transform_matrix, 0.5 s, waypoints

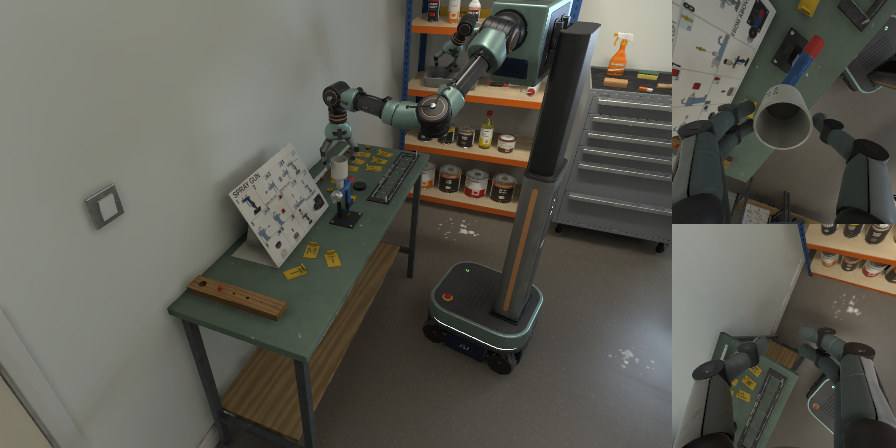R 514 -389 370, 48 -17 -86, -74 -60 -29, 33, tips 0 -26 145, 12 25 147, -12 24 147. L 444 545 284, -1 0 -100, -72 -69 1, 63, tips 0 40 146, 12 -39 147, -12 -39 147. Base. Camera -381 1655 979, 50 -65 -57, -81 -59 -3
right matrix: 0.470 -0.744 0.476 0.514 -0.782 -0.601 -0.167 -0.389 0.410 -0.293 -0.864 0.370; gripper: 0.033; thumb: 0.000 -0.026 0.145; index: 0.012 0.025 0.147; middle: -0.012 0.024 0.147
left matrix: 0.693 -0.721 -0.006 0.444 -0.721 -0.693 -0.001 0.545 -0.004 0.005 -1.000 0.284; gripper: 0.063; thumb: 0.000 0.040 0.146; index: 0.012 -0.039 0.147; middle: -0.012 -0.039 0.147
base: 0.000 0.000 0.000

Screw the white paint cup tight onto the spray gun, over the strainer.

right matrix: 0.469 -0.744 0.476 0.513 -0.784 -0.599 -0.163 -0.389 0.406 -0.297 -0.864 0.369; gripper: 0.034; middle: -0.012 0.025 0.146
left matrix: 0.971 0.237 -0.004 0.445 0.237 -0.971 -0.001 0.545 -0.004 0.000 -1.000 0.284; gripper: 0.052; thumb: 0.000 0.035 0.146; index: 0.012 -0.034 0.147; middle: -0.012 -0.034 0.147
